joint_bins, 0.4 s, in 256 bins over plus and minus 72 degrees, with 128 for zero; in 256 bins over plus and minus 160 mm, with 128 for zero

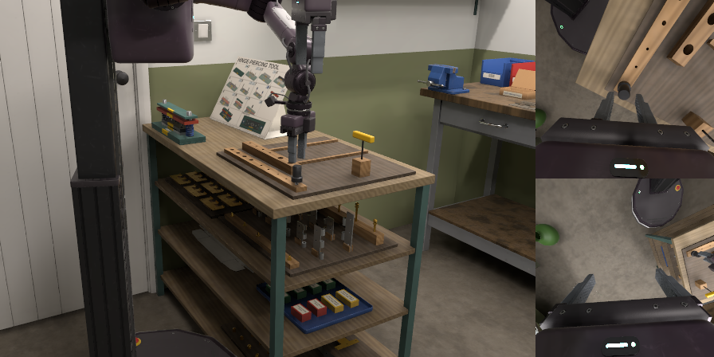R joints 12 129 -3 129 -71 35 130, 337 -375 1234, 0 1 -100, 0 100 1, 110. L joints 80 15 -111 91 -67 -10 122, 416 26 928, 0 0 -100, 69 72 0, 38. Torso joints 881. Base. Camera 80 -1381 1361, 17 93 -33, 98 -17 1

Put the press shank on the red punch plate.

128 128 128 128 128 128 128 254 128 126 128 125 127 129 128 88 128 128 128 128
